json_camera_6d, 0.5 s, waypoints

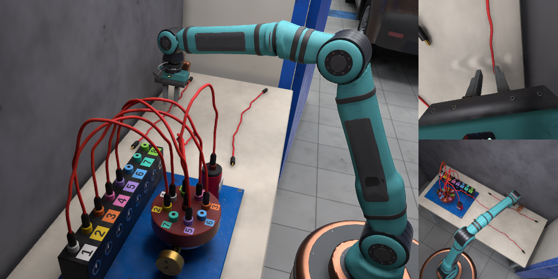R -139 -136 1339, -9 86 50, -96 -22 19, 27. Base. Camera 704, 7 -82 -56
{"arm": {"position": [-0.139, -0.136, 1.339], "rotation": [-0.272, 0.466, -0.842, -0.958, -0.215, 0.190], "gripper": 0.027}, "base": [0.000, 0.000, 0.000]}

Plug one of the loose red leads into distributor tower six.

{"arm": {"position": [-0.221, -0.042, 1.180], "rotation": [-0.266, 0.087, -0.960, -0.938, -0.251, 0.238], "gripper": 0.027}, "base": [0.000, 0.000, 0.000]}
